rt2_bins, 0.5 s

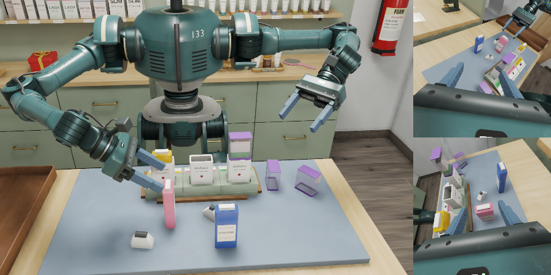R 533 -47 162, 0 79 -61, 100 0 0, 70. L 433 293 238, 53 -66 -53, -78 -62 0, 80. Base. Camera 1153 27 640, -85 5 -52, 6 100 0

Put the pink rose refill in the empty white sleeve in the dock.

0 129 139 114 128 128 128 93 128 128 128 128 128 128 70 128 128 128
